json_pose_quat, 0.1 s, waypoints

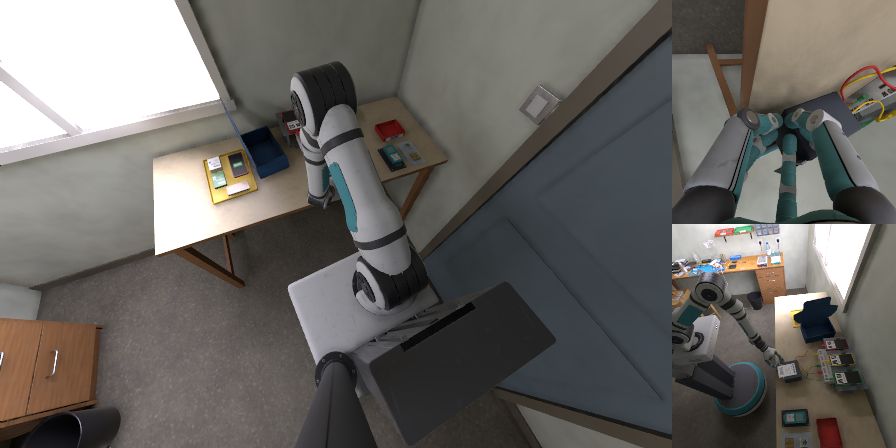R 555 -126 882, 52 -55 -65, 45 -47 76, 24, tips 0 -16 146, 15 -5 147, 22 15 150, -2 16 146, -15 -5 146. Base. Camera 0 160 1695, 41 -21 -89, -44 -90 0
{"arm": {"position": [0.555, -0.126, 0.882], "rotation": [0.390, 0.842, 0.338, 0.153], "gripper": 0.024, "thumb": [0.000, -0.016, 0.146], "index": [0.015, -0.005, 0.147], "middle": [0.022, 0.015, 0.150], "ring": [-0.002, 0.016, 0.146], "little": [-0.015, -0.005, 0.146]}, "base": [0.000, 0.000, 0.000]}

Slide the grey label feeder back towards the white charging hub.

{"arm": {"position": [0.559, -0.130, 0.887], "rotation": [0.396, 0.838, 0.338, 0.162], "gripper": 0.036, "thumb": [0.000, -0.016, 0.147], "middle": [0.014, 0.029, 0.153], "ring": [0.007, 0.025, 0.145]}, "base": [-0.001, 0.000, 0.000]}
